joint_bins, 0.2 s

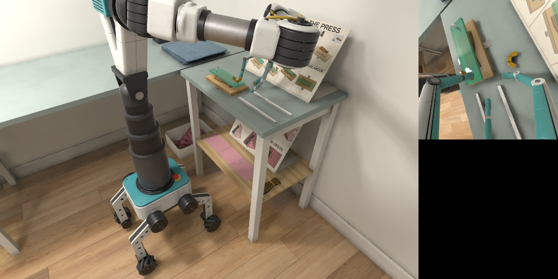R joints 79 58 -84 114 107 -76 110, 466 -157 847, -25 41 -88, 46 -74 -48, 77, tips 0 -45 199, 38 22 199, -39 22 199. Torso joints 326. Base. Camera -246 -922 1382, 41 65 -63, 82 -57 -5

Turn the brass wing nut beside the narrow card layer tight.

127 133 128 134 127 129 129 108 128 129 128 128 128 128 128 128 128 128 128 128 128
